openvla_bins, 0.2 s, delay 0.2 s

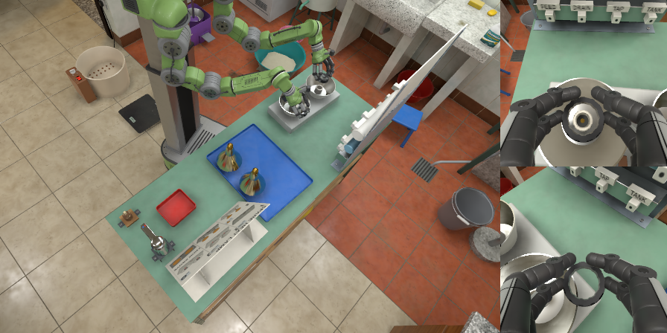R 266 -280 1517, 57 41 71, -4 88 -48, 11, tips 18 -16 143, 18 11 141, -18 32 146, -18 -32 146. L 397 -468 1624, 39 79 48, -71 59 -38, 11, tips 18 16 143, 18 -11 141, -18 -32 146, -18 32 146. Base. Camera 1356, 9 -46 -88

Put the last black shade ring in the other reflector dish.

122 107 139 129 119 107 22 128 128 128 128 128 128 128 128 128 128 128 128 128 128 128 128 128 128 22 128 128 128 128 128 128 128 128 128 128 128 128 128 128 128
